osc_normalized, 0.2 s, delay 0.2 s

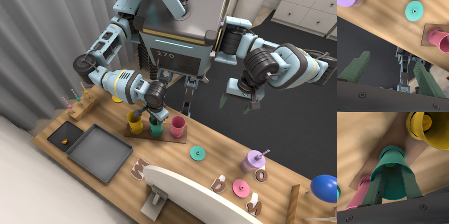R 436 3 109, 1 -1 -100, -49 -87 1, 32. L 388 301 292, 0 0 -100, 0 -100 0, 80. Base. Camera 814 147 814, -53 -12 -84, -28 96 4

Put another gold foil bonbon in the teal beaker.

[0.000, -0.001, 0.062, 0.000, 0.000, 0.000, 0.42, 0.000, 0.000, 0.000, 0.000, 0.000, 0.000, -0.45, 0.000, 0.000, 0.000]
